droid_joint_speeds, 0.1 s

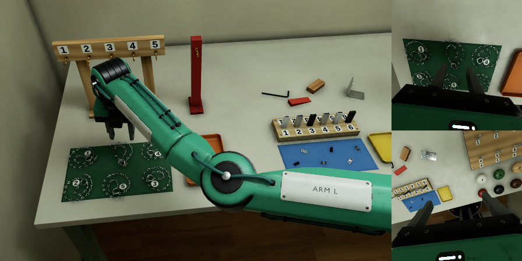R joints 116 13 -93 81 114 -97 69, 578 16 345, 0 0 -100, 0 -100 0, 110. L joints 44 76 -22 41 64 -95 -42, 419 910 96, 1 5 -100, 1 -100 -5, 44. Torso joints 568. Camera -179 701 791, 66 0 -75, 1 -100 0

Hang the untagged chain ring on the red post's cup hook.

[0.00, 0.00, 0.00, 0.00, 0.00, 0.00, 0.00, 0.00, 0.01, -0.18, -0.04, -0.32, -0.15, 0.30, -0.14, 0.60, -0.001]
